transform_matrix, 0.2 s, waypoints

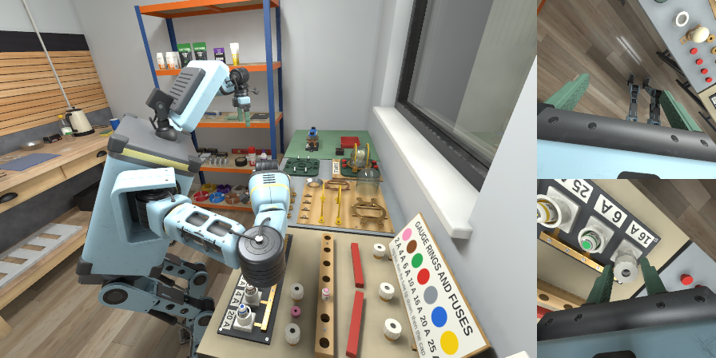R 393 -241 925, 0 0 -100, -24 97 0, 42. L 479 282 1157, 0 0 -100, 0 -100 0, 110. Base. Camera 164 -874 1461, 30 83 -47, 93 -37 -6
right matrix: -0.971 -0.237 0.000 0.393 -0.237 0.971 0.003 -0.241 0.000 0.003 -1.000 0.925; gripper: 0.042
left matrix: 1.000 0.002 0.000 0.479 0.002 -1.000 -0.001 0.282 0.000 0.001 -1.000 1.157; gripper: 0.110
base: 0.000 0.000 0.000

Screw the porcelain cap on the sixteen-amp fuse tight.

right matrix: -0.746 -0.665 -0.002 0.393 -0.665 0.746 0.002 -0.241 0.000 0.003 -1.000 0.925
